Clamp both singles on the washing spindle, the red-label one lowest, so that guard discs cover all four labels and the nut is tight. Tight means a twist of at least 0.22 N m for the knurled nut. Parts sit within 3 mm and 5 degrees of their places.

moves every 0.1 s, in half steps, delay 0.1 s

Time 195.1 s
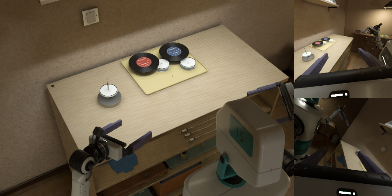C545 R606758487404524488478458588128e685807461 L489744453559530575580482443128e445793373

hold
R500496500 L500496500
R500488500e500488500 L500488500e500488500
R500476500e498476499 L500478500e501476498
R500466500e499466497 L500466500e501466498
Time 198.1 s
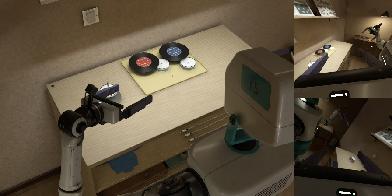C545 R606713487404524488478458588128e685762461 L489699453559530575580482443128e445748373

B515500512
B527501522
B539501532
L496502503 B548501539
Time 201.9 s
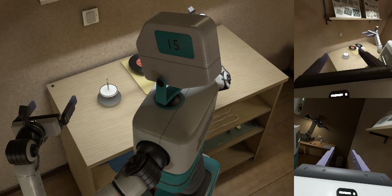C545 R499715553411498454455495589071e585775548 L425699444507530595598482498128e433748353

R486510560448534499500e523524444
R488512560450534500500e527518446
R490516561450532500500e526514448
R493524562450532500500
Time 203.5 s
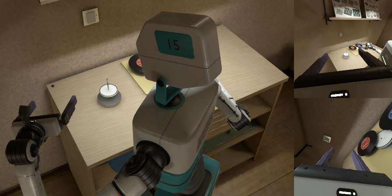C545 R513781603417508555518597513071e599784498 L425699444507530595598482498128e433748353

R516596543465522497500e517486527
R503576533473516499500e510490533
R495550522482510499500e506494526
R493528512492506498500
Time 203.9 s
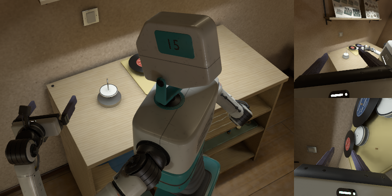C545 R515801612425522563518598487071e601782503 L425699444507530595598482498128e433748353

R494512506496504498500
R498504504
R500502500
hold
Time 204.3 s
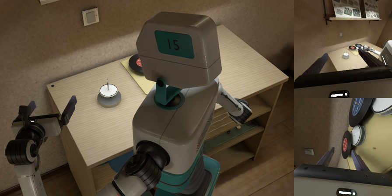C545 R514803613427524564518597484071e601782505 L425699444507530595598482498128e433748353

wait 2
R497502505
R493506510
R486508517498500499500
R480510521
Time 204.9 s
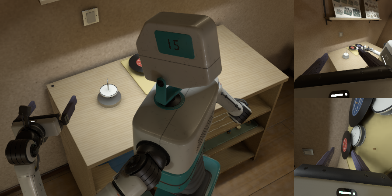C545 R514804614427524564519597484071e601783506 L425699444507530595598482498128e433748353

R478510520
R481508519
R485504515
R490504510
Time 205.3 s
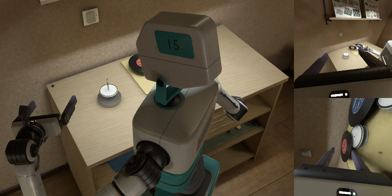C545 R509806619427525563519597483071e598784512 L425699444507530595598482498128e433748353

hold
R497500501
R500500500500500500460
R500500500500500500460
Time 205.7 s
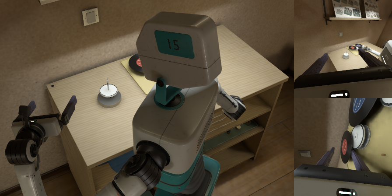C545 R508807620427525564519597483071e597785514 L425699444507530595598482498128e433748353

R500500500500500500460
R500500500500500500460
R500500500500500500463
hold
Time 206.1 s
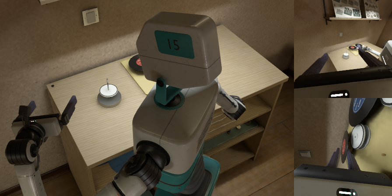C545 R508807620427525564519597483031e597785514 L425699444507530595598482498128e433748353

hold
hold
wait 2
R500494500
R498488499502500501500
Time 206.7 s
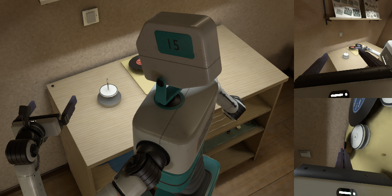C545 R508807620427525564519597483001e597785514 L425699444507530595598482498128e433748353

R497476501504500505500
R497464501509500509500
R496450498514500517500
R495438493517498523500
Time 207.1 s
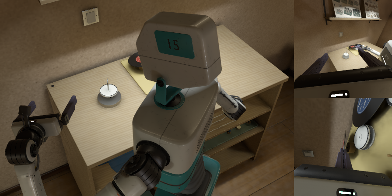C545 R507802620426521564516598487001e597785513 L425699444507530595598482498128e433748353

R483434477518494521500
R468436458515492515500
R456442438507488508500
R447446421503484504500
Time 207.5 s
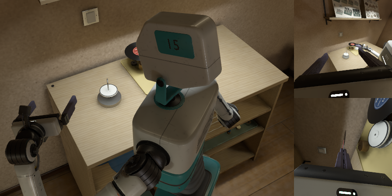C545 R502786613421501562501600499001e592790505 L425699444507530595598482498128e433748353

R443444417502484501500e541470504
R443446417500484500500e537470511
R441456416499482502500
R441468416499482502500
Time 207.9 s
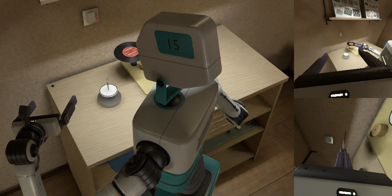C545 R491776597415501553501600500001e599784506 L425699444507530595598482498128e433748353

R441490416500484500500
R439512415502484501500e489510487
R440524418502482501500
R444532422500482500500
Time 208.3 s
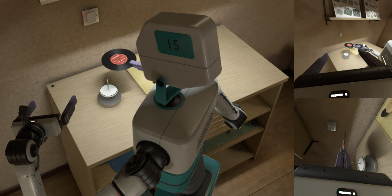C545 R478773578410500543500600500001e596787502 L425699444507530595598482498128e433748353

R453532431500486500500
R463528446500488500500
R477524467
R491520488e513488525
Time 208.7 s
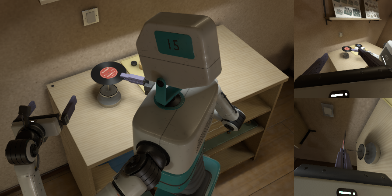C545 R468780563406500533500600500001e595788501 L425699444507530595598482498128e433748353

R497514496e515486526
R500510500500498500500e509492516
Re504496509
Re502498505
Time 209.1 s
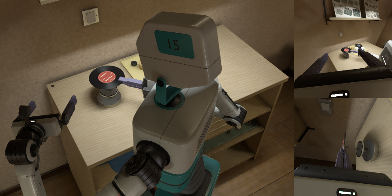C545 R466784561405500531500600500001e597786505 L425699444507530595598482498128e433748353

hold
hold
R500504500e506494510
R500508500e514486528
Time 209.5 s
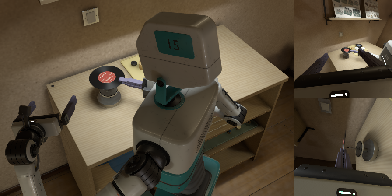C545 R466784561405500531500600500001e597786506 L425699444507530595598482498128e433748353

R498512499e527466567
R500518500e533448599
R502528501e521452591
R500534500e505470562
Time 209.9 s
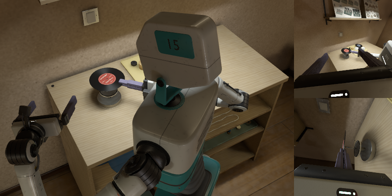C545 R467788561405500531500600500001e602779519 L425699444507530595598482498128e433748353

R498536499e497482544
R500540500
R501544498
R498544499
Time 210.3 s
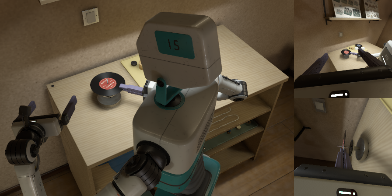C545 R467796561405500531500600500001e602774531 L425699444507530595598482498128e433748353

R500538500
R500532500
R500524500
R500514500
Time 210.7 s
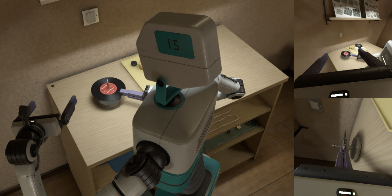C545 R467804561405500531500600500001e600774534 L425699444507530595598482498128e433748353

hold
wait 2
R500500500500500500514
R500500500500500500512
hold
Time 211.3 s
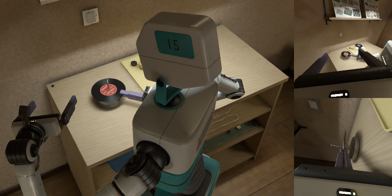C545 R467805561405500531500600500001e599774535 L425699444507530595598482498128e433748353

hold
hold
hold
R504500497
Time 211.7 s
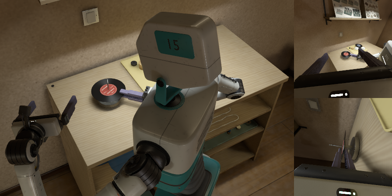C545 R467805561405500531500600500013e599774535 L425699444507530595598482498128e433748353

R512500495
R525496491
R541490488
R546476491500502500500
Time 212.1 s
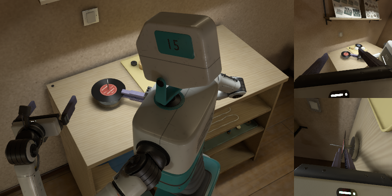C545 R470805560405500531500600500013e601772535 L425699444507530595598482498128e433748353

R544454503502504501500
R536440531506512501500e537468474
R527438567512522499500e524500452
R522442598517530498500e507530440
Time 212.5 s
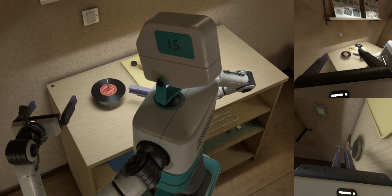C545 R479796562407500535501600502013e609763533 L425699444507530595598482498128e433748353

R520450615520534497500e487554441
R522458619516538495540e472562451
R527468615514538491540e473538490
R533476611511538488540e483502541
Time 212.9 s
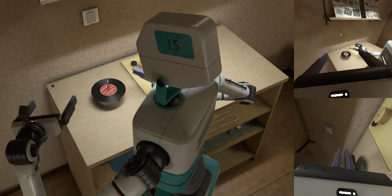C545 R484784586418496557505599514013e608772521 L425699444507530595598482498128e433748353

R542484616510542482540e487476575
R549490620508546477540e482468584
R554496618504546472540e479464582
R559504609499544468540e476460578
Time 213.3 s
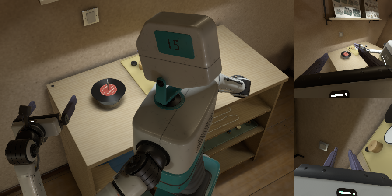C545 R493780612439500579523596518053e604769534 L425699444507530595598482498128e434748353

R563516598491542461540
R565524585484538457540
R562530570479534455540
R559534555476528453532
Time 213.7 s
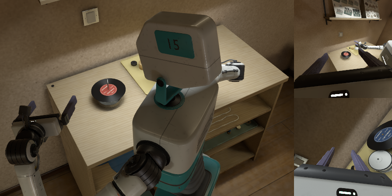C545 R506782634467517593552585502081e599759550 L425699444507530595598482498128e434748353

R551536532468520453500
R542540511461512454500
R533540497458506457500
R525540487457498458500
